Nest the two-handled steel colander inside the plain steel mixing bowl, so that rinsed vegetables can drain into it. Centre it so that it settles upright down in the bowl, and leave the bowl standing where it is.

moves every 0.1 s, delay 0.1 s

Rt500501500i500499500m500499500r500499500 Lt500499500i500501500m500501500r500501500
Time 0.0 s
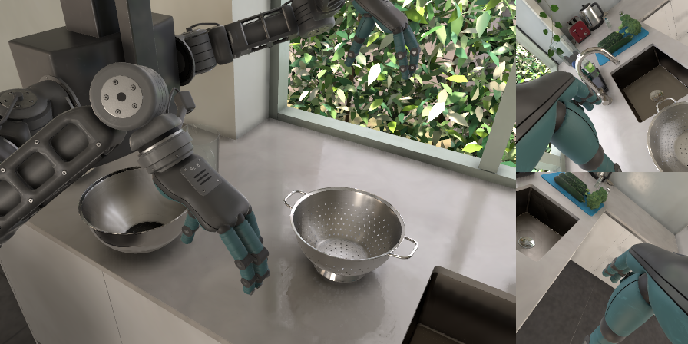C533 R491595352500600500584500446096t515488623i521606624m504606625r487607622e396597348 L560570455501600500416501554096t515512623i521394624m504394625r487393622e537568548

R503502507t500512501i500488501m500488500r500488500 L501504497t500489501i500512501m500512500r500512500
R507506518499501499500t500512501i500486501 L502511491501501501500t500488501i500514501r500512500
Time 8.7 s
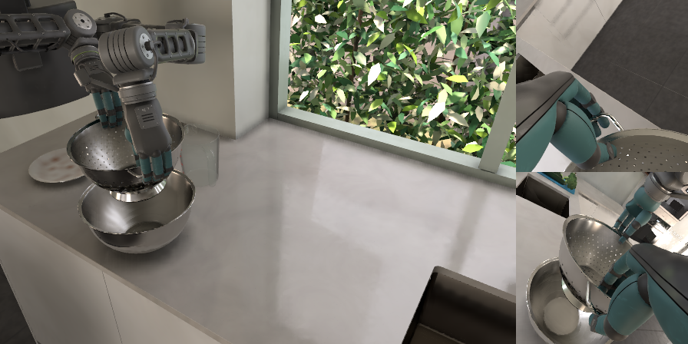C533 R417610475509598484554482418024t515528622i520567625m504567625r488570622e341554434 L449609420485596522448473581020t515476624i519437625m504444622r488442621e456578517

R500500501
hold
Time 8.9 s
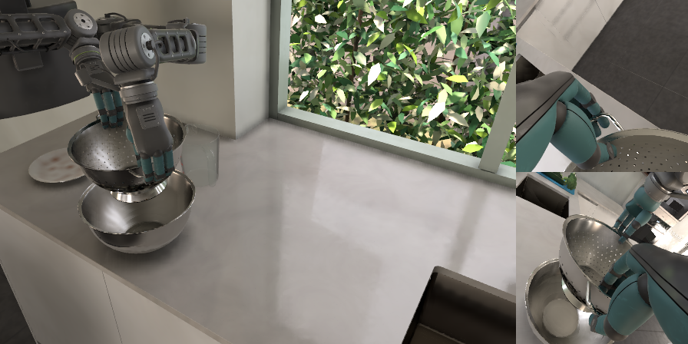C533 R418610475509598484554482418024t515528622i520567625m504567625r488570622e341554434 L450609420485596522448473581020t515476624i519437625m504444622r488442621e456578517

hold
hold
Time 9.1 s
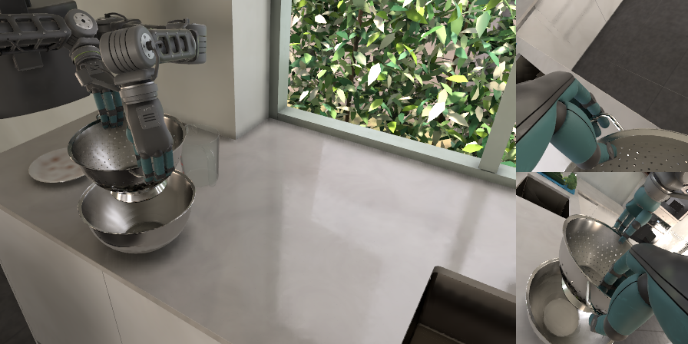C533 R418610475509598484554482418024t515528622i520567625m504567625r488570622e341554434 L449609420485596522448473581020t515476624i519437625m504444622r488442621e456578517

R500502500501501502500 L500501500500500500500t505467489m500502500
R499512500 L499511500499500501500t502484496i501510497m500501500r500502499
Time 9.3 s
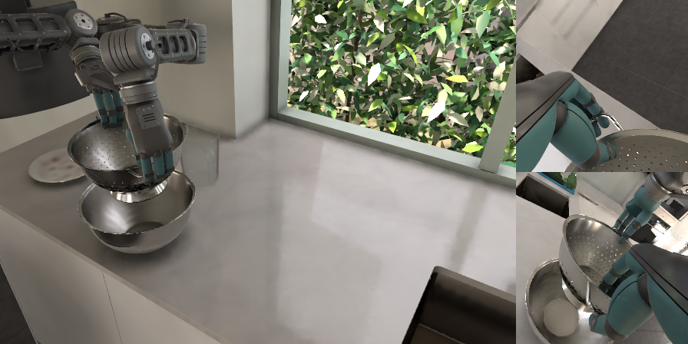C533 R418610475509598484554482418024t515528622i520567625m504567625r488570622e342554434 L449609420485596522448473581020t515475624i519437625m504444622r488442621e456578517

R499524501501500503500 L499523501t500501500i500500501m500499500r500499500
R499538501501500503500 L499536502497500500500t500502500i499498500m500498500r500498500
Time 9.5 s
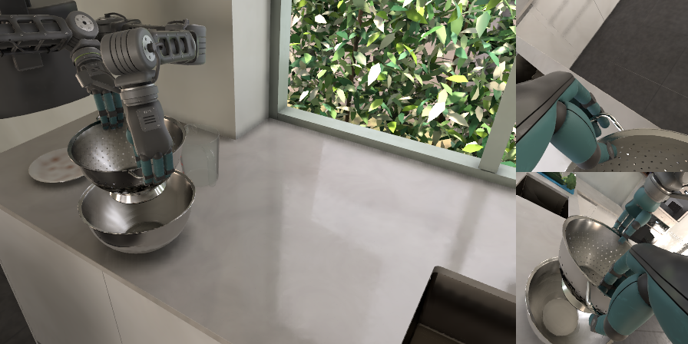C533 R417614475509598483554481418024t515528622i520567625m504567625r488569622e343556435 L449613420483596522449472581021t515476624i520437625m504444623r488441621e457581518

R499547501500501503500 L499544501497500500500t500503500i499497500m500497500r500497500
R499549500t502529490i501476491r500492497 L499546501
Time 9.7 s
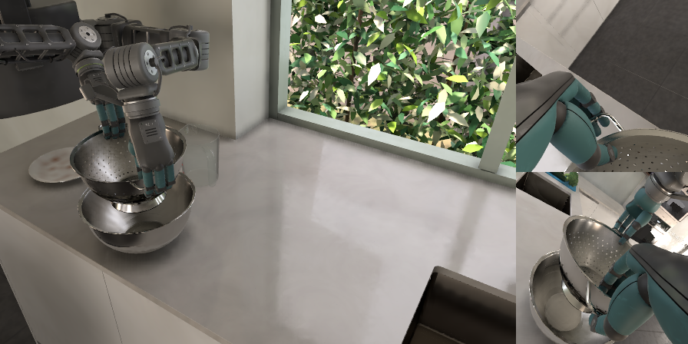C533 R417623476507598482554481418023t515528622i519567625m504567625r488569622e346560435 L449622420483596521449473582025t515478624i519434626m504442623r487439622e459586519

R499545500 L500543501498499500500e505517506
R500537500500500500500 L500535500t500499500i500501499m500500499
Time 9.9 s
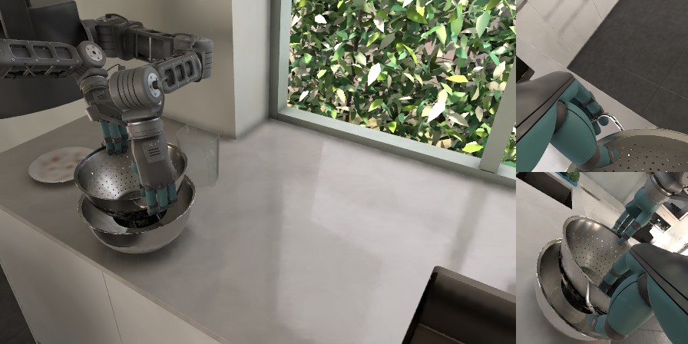C533 R417633476507598481554480418023t515528622i521567625m504566625r487569621e349564436 L449632420483597520449474582028t515479624i519432626m504440623r487436622e460591521

R500529500i499477492 L500526500499500500500t500499500i500502499m500500499
R500520499 L500518500
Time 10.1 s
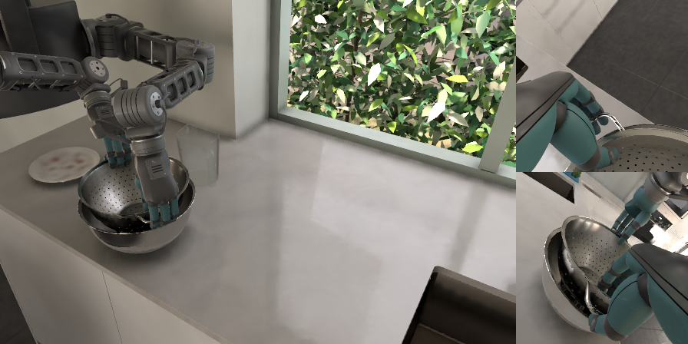C533 R417639476507598480554479418023t516528622i522567625m504566625r487569621e350565436 L449638420483597519448475582028t515479624i519433626m504440623r487436622e460592521

R500513499 L500512499500500500500r501502499
R501508500e500512496 L500507499
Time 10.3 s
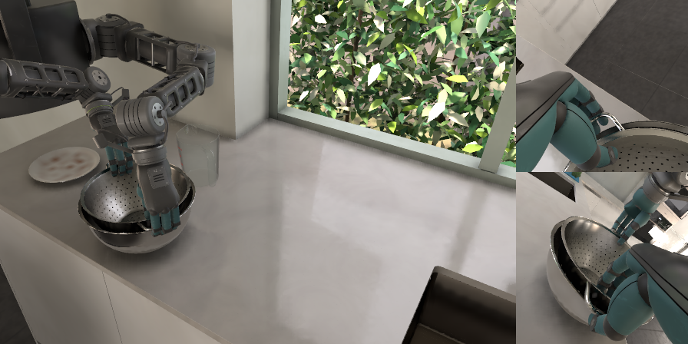C533 R417644476508598479554479418023t516528622i523567625m504566625r487569621e352568437 L448643420482597519448475582027t515478624i519433625m504439623r487436622e460595522

R500506500503500501500e498514494 L500505500i500502500
Re497508495 Lr500502499
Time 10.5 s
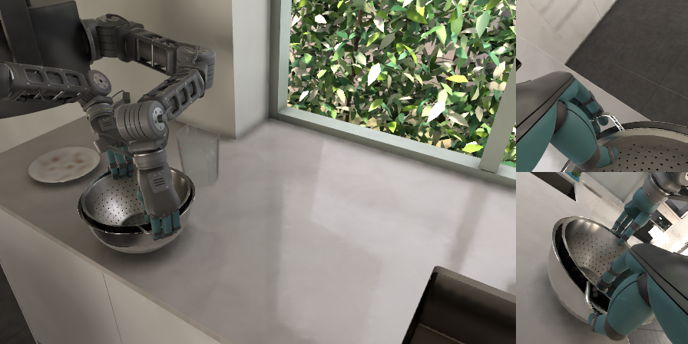C533 R417646476508598480554479418023t516528622i523567625m504566625r487569621e351571436 L449644420482597519448475582027t515478624i519434625m504440622r488438621e460595521

L500502501t500493499i502502499m500496502r499501500
R499503502 Lt501485498i501505499m500498502
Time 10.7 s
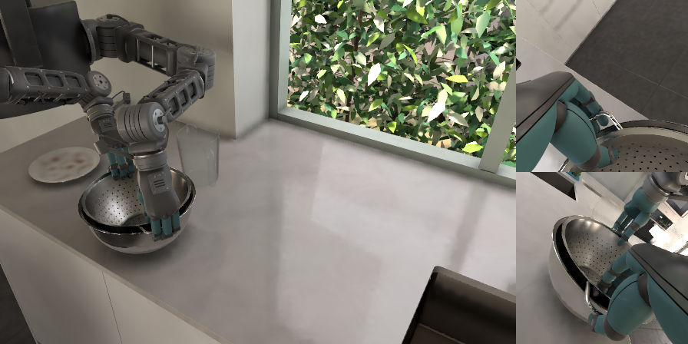C533 R417646475508598480553479418023t516528622i523567625m504566625r487569621e351571435 L449645420483597519448475582026t515478624i519434625m504440622r488439621e460596521

Lt502480496i501508498m500501501
Lt501483496
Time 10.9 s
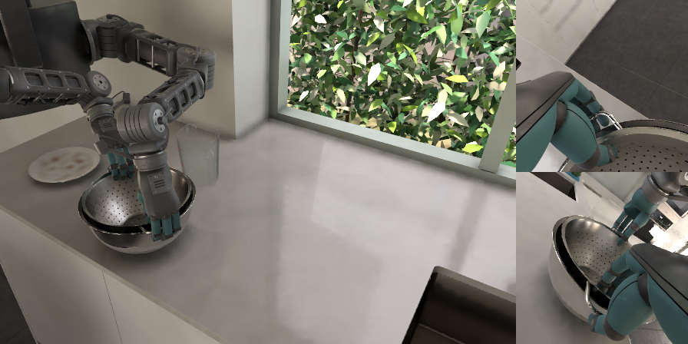C533 R417646475508598480553479418023t516528622i523567625m504566625r487569621e351571436 L449645420483597519448475582023t515475624i521436624m504437624r487439621e460596522

Lt501487497i500505499r500502500
Lt501492498i500503499m500500501
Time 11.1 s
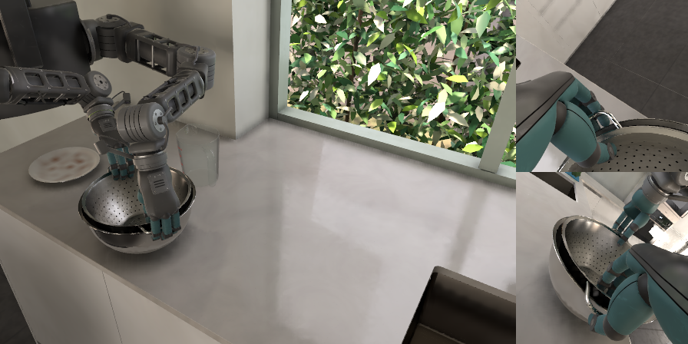C533 R417646475508598480553479418023t516528622i523567625m504566625r487569621e351571436 L449645420482597519448474582021t515474624i521436625m504440624r487440621e460596522

Lt500494499i500502500m500498501
Lt500496499i500501500
Lt500496499
Lt500497499i499500500m500499500r500500501
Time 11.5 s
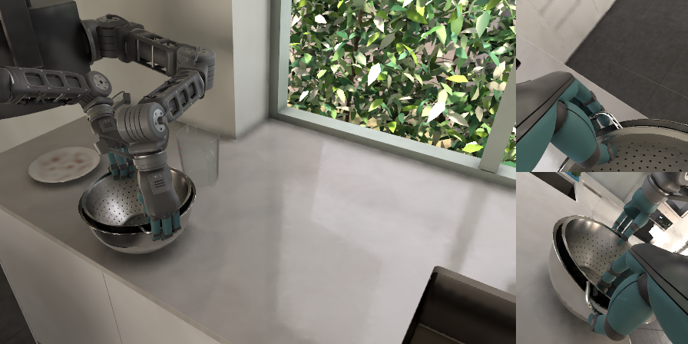C533 R417646476508598480553479418023t516528622i523567625m504566625r487569621e351571436 L449645420483597519448475582025t515476624i520435625m504437625r487440622e460596521

Lt501497500
Rt500524493i498480493m500489496r501494498 Lt501498500i500499500
Rt500510498i499491498m500495499r500497499 L500500500t500499500i501500500r500500499
R498503502t500499500i500501500m500501500r500501500 L500500499t500500499
R497503503t500498500i501503500m500503500r500503500 L501500498t500502500i500498500m500497500r500497499
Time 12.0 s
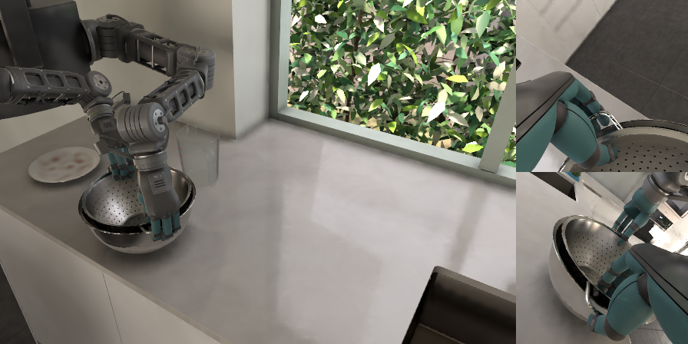C533 R417646476508598480553479418025t516527623i522568625m504567625r488570621e351571435 L449645420483597519448475582026t515477624i521435625m504437625r487440621e460596521

R497502503501499501500t500496500i501504500m500504500r500504500 Lt500504500i500495500m500495500r500495500
R498501503t500484501i500514500m500513500r500513500 L500501499t500512500i500485500m500483500r500479500
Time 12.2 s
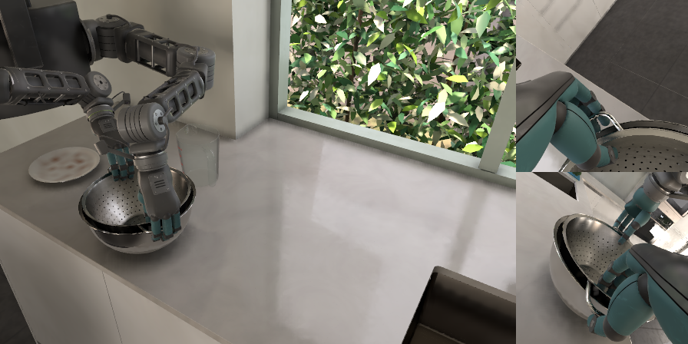C533 R417646476508598481554480418030t516526623i523571626m504570625r488573621e351571435 L449645419483597519448475582030t515480624i521434625m504436625r487439621e460596521

R498500503t500481501i499520499m500517499r500515501 L500501499t500521499i500479500m500479500r500474501
R499499502t499485501i498517499m500518499r500515500 L501499499t500514499m500482500r500479500
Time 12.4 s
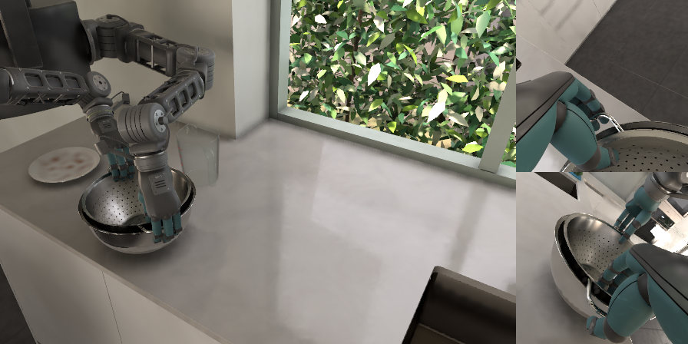C533 R417647477507598481554480419047t516517624i523580626m504578625r488580621e351571435 L449645419483597519448475582046t515486624i521425625m504426625r487426622e460596521

R499497501i498506500m500508500r500506500 L501497498t500505500
R500494501i499499500 L501494498
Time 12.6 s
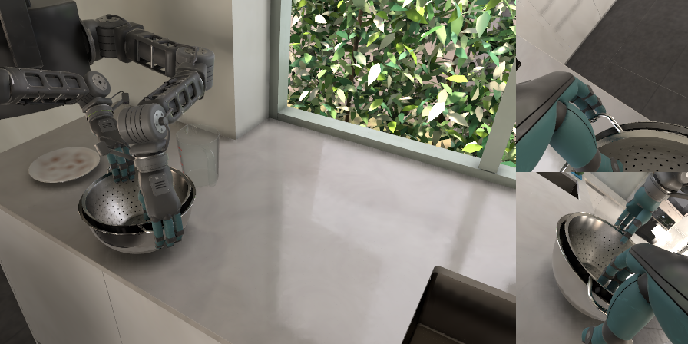C533 R416646477507598481554480418068t515507624i522591625m504589625r488589622e351571435 L449644419483597519448475582068t515497624i521413625m504414625r487413622e459595521

R499490501t500499500m500498500 L500491499
R499481501i500498500 L500481499t500499500
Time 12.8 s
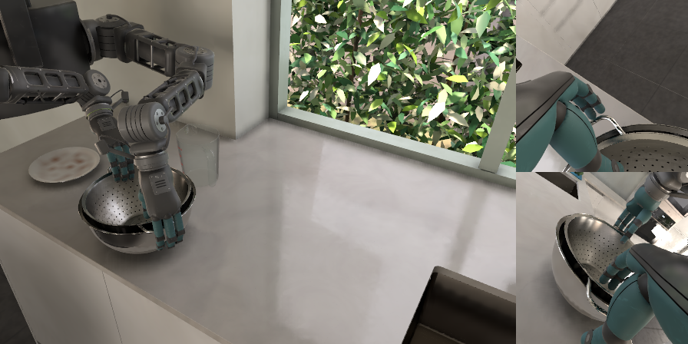C533 R416645477507598481554480418069t515506624i521590625m504589625r488590622e351570435 L450643419483597519448475582069t515496624i521412625m504412625r487411622e459595520

R499471501 L501471498t500499500
R499461503 L503461496e497480494
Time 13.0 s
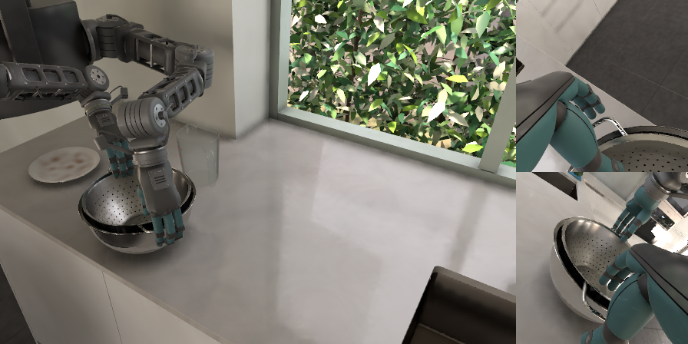C533 R416640478507598481554480418068t515506624i521589625m504588625r488589622e350567435 L450638418483597519448475582068t515495624i521412625m504412625r487411622e459592520

R498454505e492481500 L504454494e493475493
R496453507e490473505 L505453493
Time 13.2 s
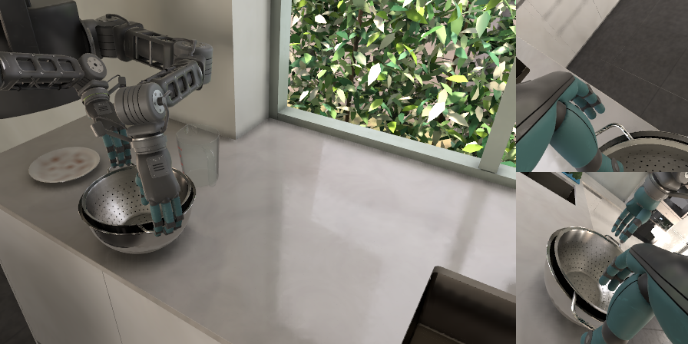C533 R416631478508598481554480418068t515506624i521588625m504588625r488589622e348563435 L450629417483597519448475582068t515495624i521412625m504412625r487411622e458587518

R495458507e489468509 L504459492
R496467506e491469511 L503468493
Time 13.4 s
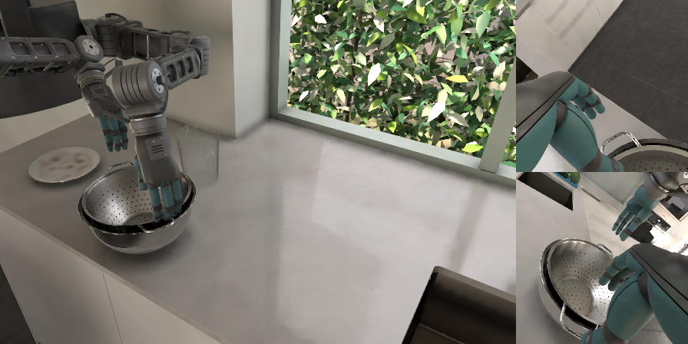C533 R415621480507598481554480418068t515506624i521588625m504588625r488589622e345556437 L451619416482597519448475582068t515495624i521412625m504412625r487411622e456582516

R498478504e492474510 L503478495
R499488503e495483507 L502488498
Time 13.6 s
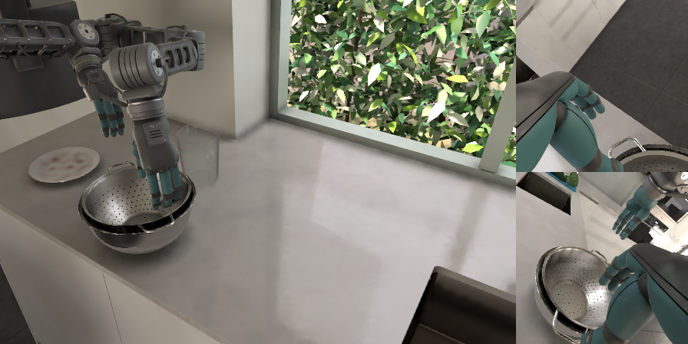C533 R414616481507598481554480418068t515506624i521588625m504588625r488589622e344552438 L452614415482597519448474582068t515495624i521412625m504412625r487411622e455581515

hold
hold
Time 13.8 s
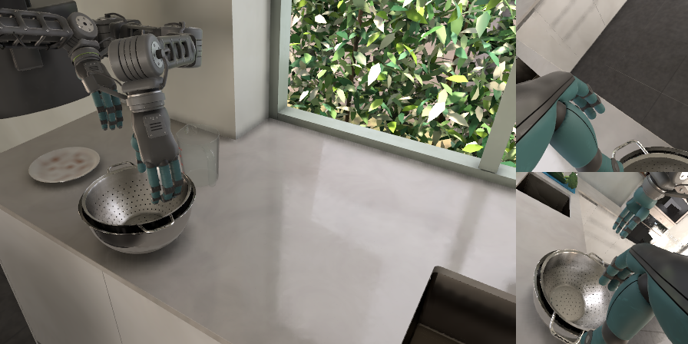C533 R414613481507598481554480418068t515506624i521588625m504588625r488589622e343548440 L452611414482597519448474582068t515495624i521412625m504412625r487411622e454579514

L501501500
hold
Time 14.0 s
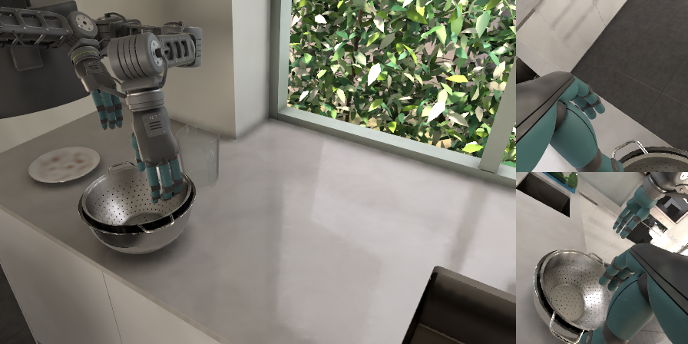C533 R414613481507598481554480418068t515506624i521588625m504588625r488589622e343548440 L452611414482597519448474582068t515495624i521412625m504412625r487411622e454579514

hold
hold
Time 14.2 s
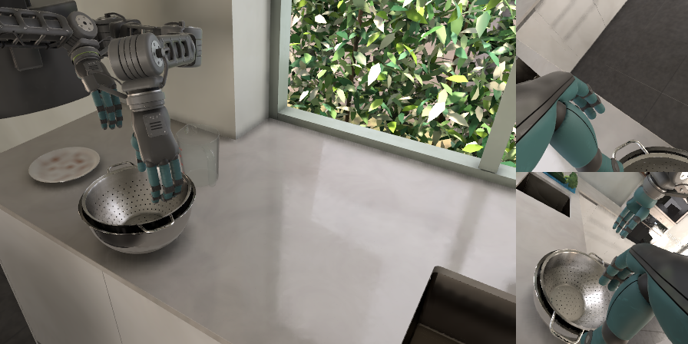C533 R414613481507598481554480418068t515506624i521588625m504588625r488589622e343548440 L452611414482597519448475582068t515495624i521412625m504412625r487411622e454579514

hold
hold
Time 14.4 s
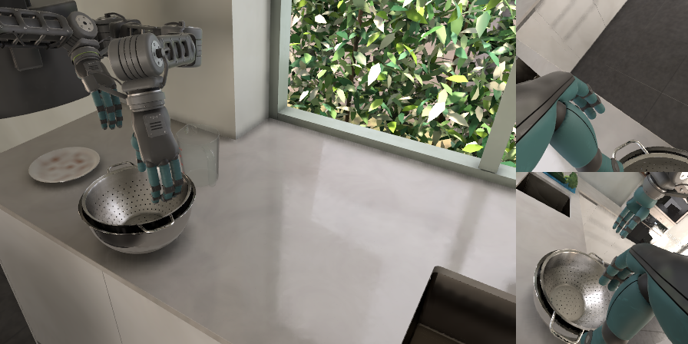C533 R414613481507598481554480418068t515506624i521588625m504588625r488589622e343548440 L452611414482597519448475582068t515495624i521412625m504412625r487411622e454579514

hold
hold
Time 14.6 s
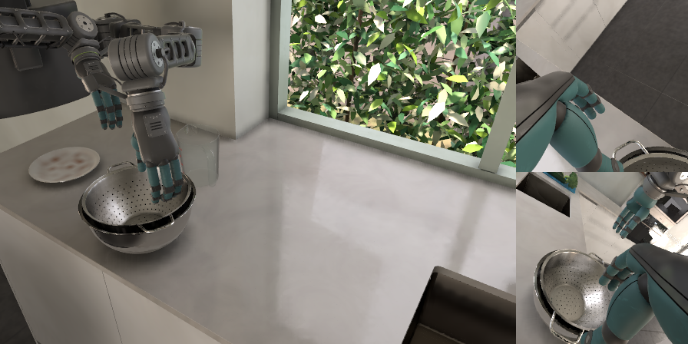C533 R414613481507598481554480418068t515506624i521588625m504588625r488589622e343548440 L452611414482597519448475582068t515495624i521412625m504412625r487411622e454579514

hold
hold
